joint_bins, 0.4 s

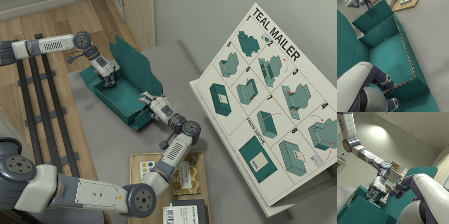R joints 43 32 -48 61 142 -76 -99, 560 -102 120, -4 78 -62, -3 62 78, 59, tips 15 11 124, 23 82 125, 6 87 125, -10 40 66, -21 39 59. L joints 40 39 -47 83 85 -68 -53, 540 173 28, -5 -3 -100, -22 97 -2, 0, tips 13 -41 123, 22 -52 124, 5 -55 125, -10 -43 55, -22 -42 51. Torso joints 747. Base. Camera 170 -659 1096, 37 41 -83, 74 -67 0

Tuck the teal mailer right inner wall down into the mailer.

133 140 124 118 128 114 124 99 128 132 128 128 122 128 128 121 128 128 128 128 128 128 128 128 128 128 128 128 128 128 0 128 128 128 128 128 128 128 128 128 128 128 128 128 128 128 128 128 128 128
